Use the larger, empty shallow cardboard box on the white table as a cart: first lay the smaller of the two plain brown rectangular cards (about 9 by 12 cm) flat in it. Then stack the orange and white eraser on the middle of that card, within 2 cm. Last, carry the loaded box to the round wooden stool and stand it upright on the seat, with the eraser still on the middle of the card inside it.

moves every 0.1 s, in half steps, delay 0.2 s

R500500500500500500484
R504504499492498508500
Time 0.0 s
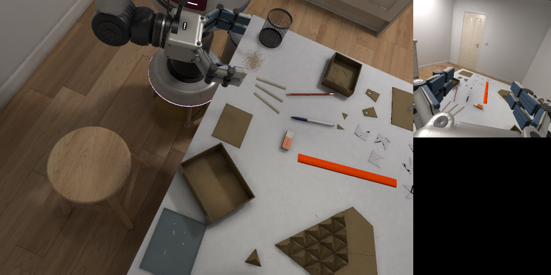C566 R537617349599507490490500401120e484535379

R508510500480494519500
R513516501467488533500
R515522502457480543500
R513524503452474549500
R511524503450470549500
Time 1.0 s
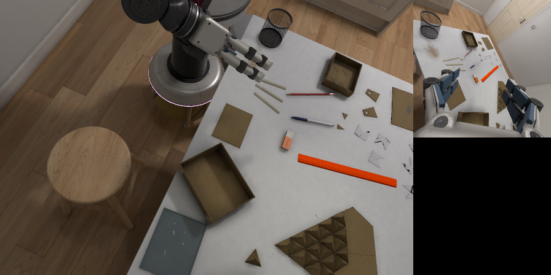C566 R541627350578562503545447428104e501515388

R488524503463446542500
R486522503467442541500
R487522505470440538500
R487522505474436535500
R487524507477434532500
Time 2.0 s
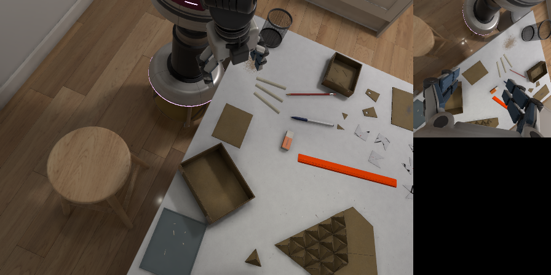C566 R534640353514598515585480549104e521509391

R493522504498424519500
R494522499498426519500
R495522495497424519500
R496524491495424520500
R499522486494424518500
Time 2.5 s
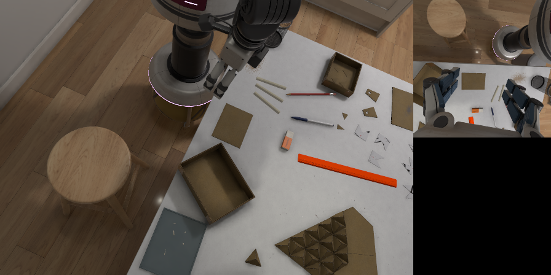C566 R533645353488598512536493593104e530513389

R500522482494426518500
R496522476493426520500
R497522472491426521500
R500522467489426521500
R510524467490426519500
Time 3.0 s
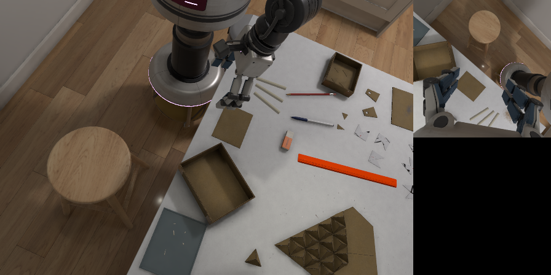C566 R532651348470595494477499597104e539517388

R521528468489424515500
R533536473491424513500
R544542477492428510500
R550552484493436506500
R547564489494446501500
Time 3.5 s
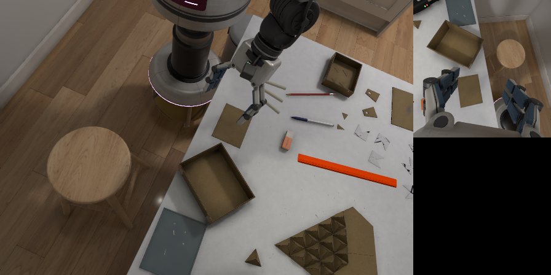C566 R540660340473589464418499557104e547523385

R534566496496464499500
R516558498498484499500
R504538499
hold
hold
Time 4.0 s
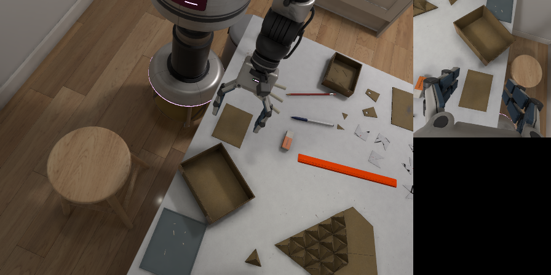C566 R546674339482588457407499538104e552535379

hold
R500500500
R500506500
R503526503
R503546505
R505552505
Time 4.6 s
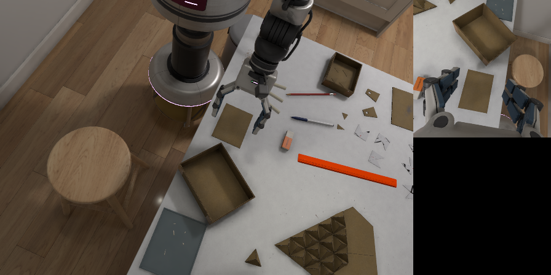C566 R546675339482588457408500538104e552537378

R503544505
R503524503
R500508502500502498500
hold
R500500500500500500500
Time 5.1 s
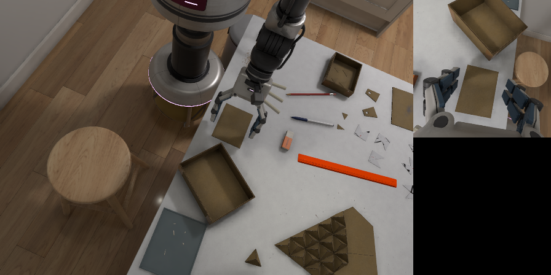C566 R547684340482588457408500538104e554546376

hold
R500500500
hold
R500506500
R500516500
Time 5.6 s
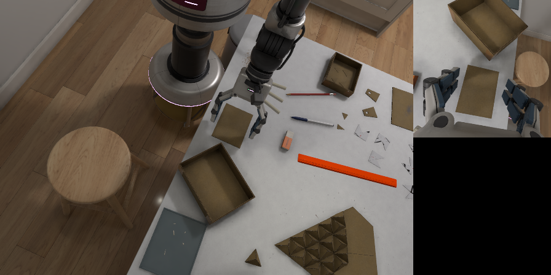C566 R546684340482588457408500539104e554546376

R500524500
R500526500
R500518500
hold
hold
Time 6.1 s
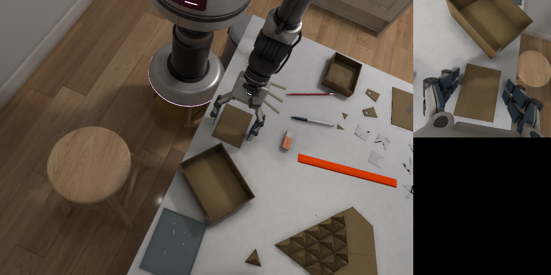C566 R546689340482588457408500539104e555550374

R502498500500500500475
hold
R500500500
hold
hold
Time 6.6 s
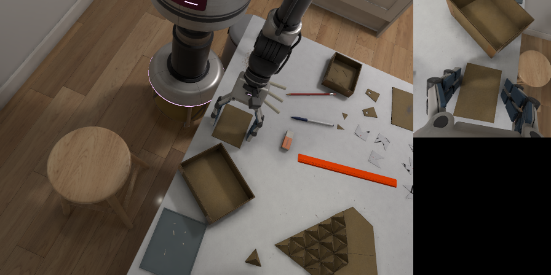C566 R547689340482588457408500539090e555550374

hold
hold
R500488498
R500464498
R499434494
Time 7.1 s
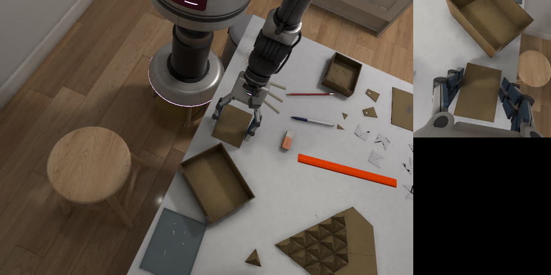C566 R547688340482588457408500539089e555550375

R497410488498502500500
R492416467497510503500
R484436436491522506500
R479462413490530509500
R475482405488532509500
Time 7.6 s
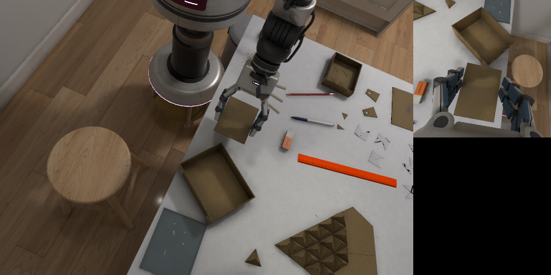C566 R544669331476586455412500548089e551534380

R472492412488532511500
R470494419486534512500
R469492425488534511500
R468494430488534511500
R469496433488534511500
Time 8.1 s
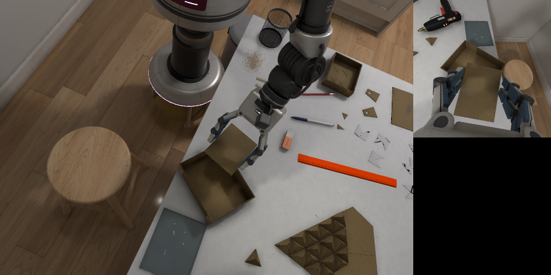C566 R538666311457579457428498569089e550543375

R468498438488534511500
R476508452492526508500
R485524471493516504500
R493526487495508503500
R497514495
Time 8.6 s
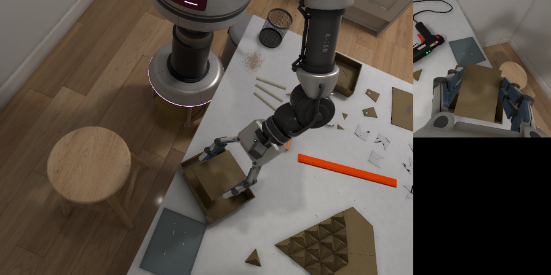C566 R532668298441573465448500585089e550558370

hold
hold
hold
R502518500
R502536501
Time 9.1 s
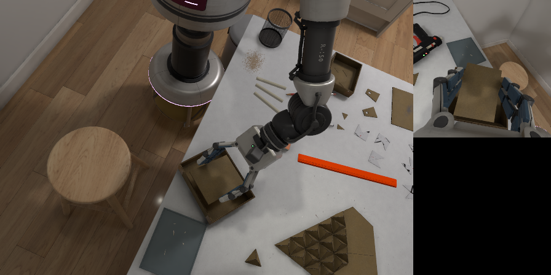C566 R531670297440572464449500586089e550561370

R503548503
R505542503501500498500
R505540503503500495500
R502538500506500490500
R496536499510500481500
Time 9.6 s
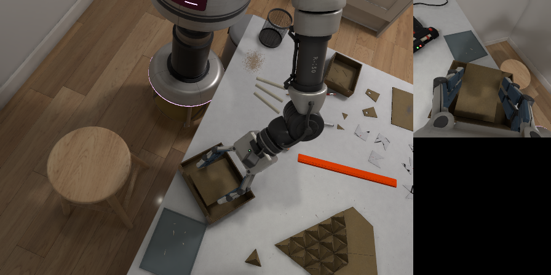C566 R532681298442574466449500586089e551570369

R493530496516500471500
R491526496517500469500
R492522494514500474510
R497512497508500484500
R500504498
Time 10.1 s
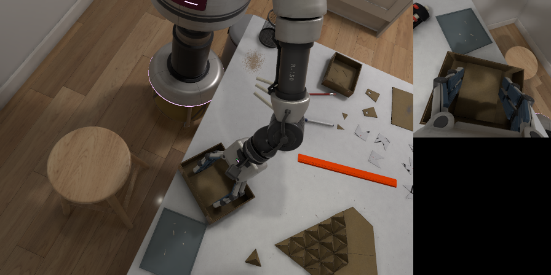C566 R531687297457587475449500586089e543571366

hold
hold
hold
R500472500
R500444502500498500460
R506414501498498500460
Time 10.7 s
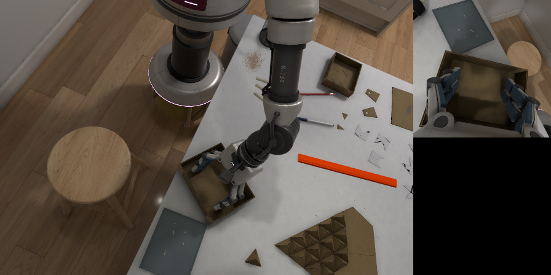C566 R531688297460589477449500586099e541569366

R518408508500494500460
R552430520500486500460
R583464537500476502460
R603490549500470502467
R603498551500470502500
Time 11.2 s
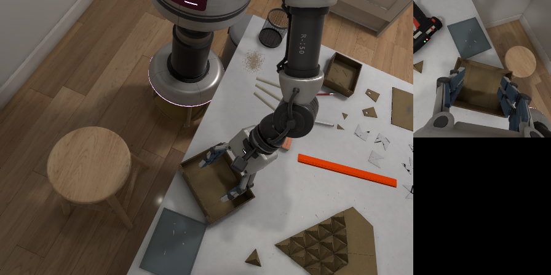C566 R537669300462588473443501582074e546551371

R602500555500470500500
R600500556500470500500
R601502560500468500500
R597502561500470500500
R596504565500470500500
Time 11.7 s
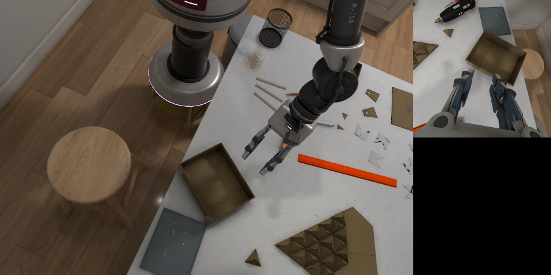C566 R563668314470588463423500564045e561544380

R590510564500470500500
R575532556502474500500
R558554543502480500500
R533560525502488500500
R513550511
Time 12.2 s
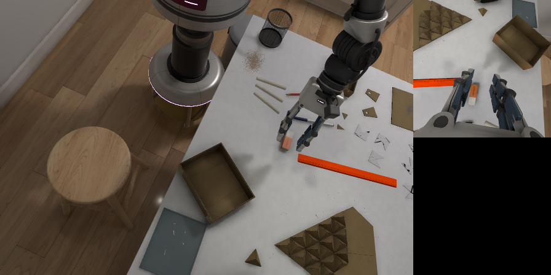C566 R585673329480588456409500542045e573546388

R500528502
hold
R500500498
R500500500
hold
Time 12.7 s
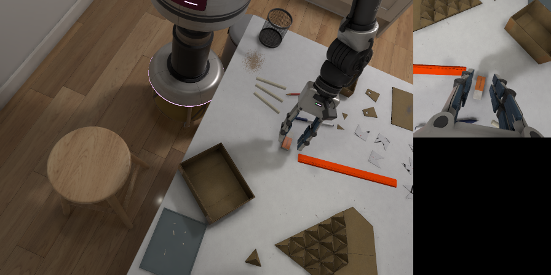C566 R588681331482588456408500539045e575552388

R500506500
R500518500
R500524500
R500524500
R502516500
hold
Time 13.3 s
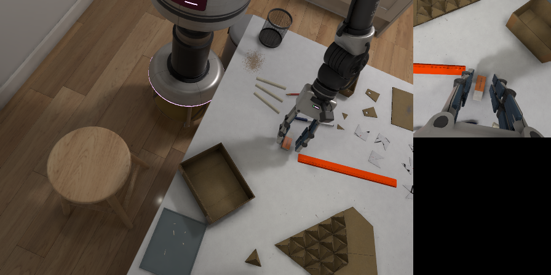C566 R588685331482588456408500539045e576555387

R500502500
hold
R500500500500500500466
hold
R500500500
hold
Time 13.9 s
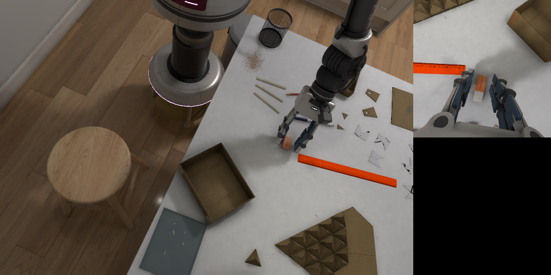C566 R588686331482588456408500539038e576556387

hold
hold
hold
hold
R500484500
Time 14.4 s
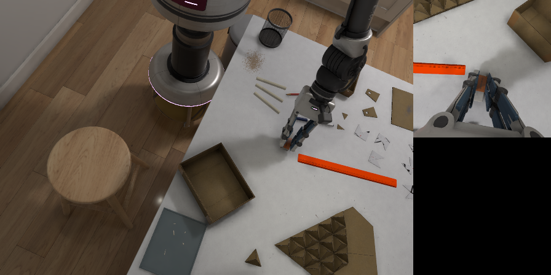C566 R588686331482588456408500539021e576556387

R500458500
R492430494
R480412484500504500500
R455422466500510500500
R427454448500516502500
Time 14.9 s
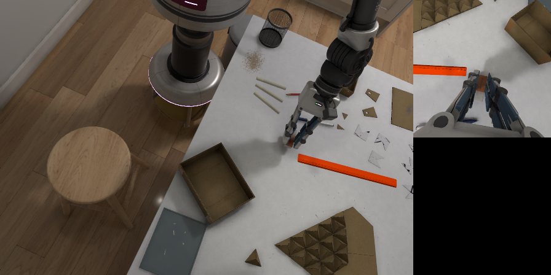C566 R587676331482588456408500539021e573545388

R406484437500520502500
R401498434498520500500
R400500436498520500500
R400500438500520500500
R399500440500520500500
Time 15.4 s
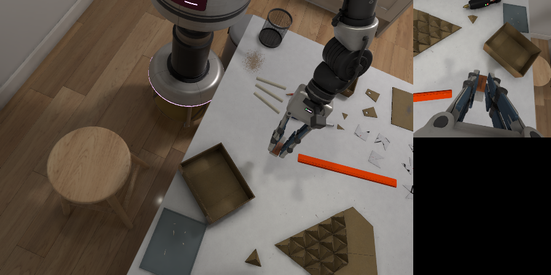C566 R568668316475588459414500552021e559543380

R397500443498518500500
R396502447498518500500
R399506451500518500500
R421516462500514500500
R452530479500508502500
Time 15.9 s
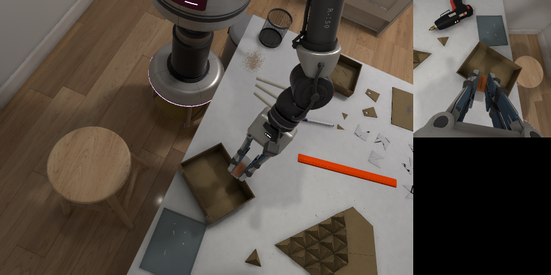C566 R539669300468588464426500567021e544547371

R481530490499504502500
R497518497
hold
hold
R500500500
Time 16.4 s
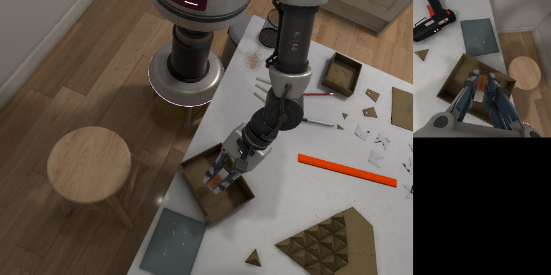C566 R532674297466588466429500570021e541553368

R500500500
R500510500
R500526502
R500540502
R500544502
